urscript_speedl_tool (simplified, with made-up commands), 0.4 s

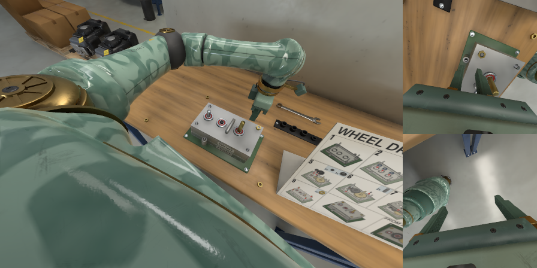R 445 410 -355, 0 100 -1, 77 -1 -64, 110. L 198 400 315, 1 100 0, -42 1 -91, 27. Base. Head 40 60. Camera 539, 0 87 50, 100 0 0

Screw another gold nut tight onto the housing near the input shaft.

right: speedl(in_tool([0.000, 0.000, 0.000, 0.00, 0.00, 0.00]), a=5)
right: rq_move(0)
left: speedl(in_tool([-0.228, -0.134, 0.005, 0.00, -0.01, -0.86]), a=5)
left: rq_move(174)
set_base([0.000, 0.000, 0.000])
set_head([0.00, 0.00])
